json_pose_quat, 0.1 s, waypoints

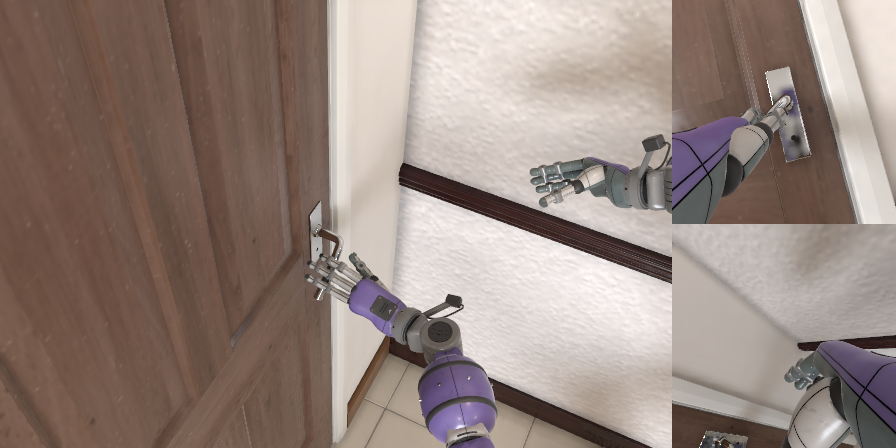R 493 -239 1203, 82 46 -33, 31 -85 -42, 96, tips 15 -12 123, 21 106 124, 4 106 125, -13 107 122. L 755 -103 919, 62 -37 -69, -77 -13 -62, 31, tips 56 -104 74, 26 -145 92, 4 -154 101, -18 -145 97. Camera 391 668 2104, 30 -58 -76, -89 -46 0
{"right": {"position": [0.493, -0.239, 1.203], "rotation": [0.271, -0.816, -0.021, -0.509], "gripper": 0.096, "thumb": [0.015, -0.012, 0.123], "index": [0.021, 0.106, 0.124], "middle": [0.004, 0.106, 0.125], "ring": [-0.013, 0.107, 0.122]}, "left": {"position": [0.755, -0.103, 0.919], "rotation": [0.097, -0.651, 0.651, -0.378], "gripper": 0.031, "thumb": [0.056, -0.104, 0.074], "index": [0.026, -0.145, 0.092], "middle": [0.004, -0.154, 0.101], "ring": [-0.018, -0.145, 0.097]}}

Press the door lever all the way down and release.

{"right": {"position": [0.493, -0.240, 1.202]}, "left": {"position": [0.764, -0.079, 0.938], "rotation": [0.159, -0.635, 0.691, -0.306], "gripper": 0.028, "index": [0.031, -0.140, 0.099], "middle": [0.004, -0.153, 0.103], "ring": [-0.018, -0.145, 0.098]}}
